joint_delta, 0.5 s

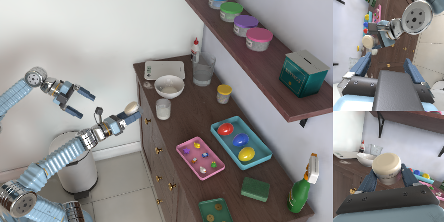R joints 52 -42 35 124 -118 23 -86, 408 -409 916, 73 -68 10, -64 -61 47, 66. L joints -35 31 37 48 -3 73 -99, 370 -214 951, 2 -82 -57, -32 53 -78, 94. Torso joints 135. Camera -472 -723 1804, 71 14 -69, 20 -98 1

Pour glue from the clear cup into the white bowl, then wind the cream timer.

R767678760283805796469489 L499500500500500501500500
